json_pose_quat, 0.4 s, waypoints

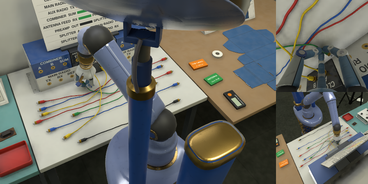R 584 83 27, 19 5 -98, 94 27 20, 4, tips 0 -8 144, 11 4 145, -10 3 146. Base. Camera -390 350 1024, 59 -34 -73, -49 -87 2
{"arm": {"position": [0.584, 0.083, 0.027], "rotation": [0.063, 0.597, 0.796, 0.079], "gripper": 0.004, "thumb": [0.000, -0.008, 0.144], "index": [0.011, 0.004, 0.145], "middle": [-0.010, 0.003, 0.146]}, "base": [0.000, 0.000, 0.000]}

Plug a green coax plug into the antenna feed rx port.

{"arm": {"position": [0.565, 0.066, 0.084], "rotation": [0.053, 0.638, 0.766, 0.060], "gripper": 0.000, "thumb": [0.000, -0.002, 0.141], "index": [-0.004, -0.003, 0.136], "middle": [0.006, -0.003, 0.137]}}
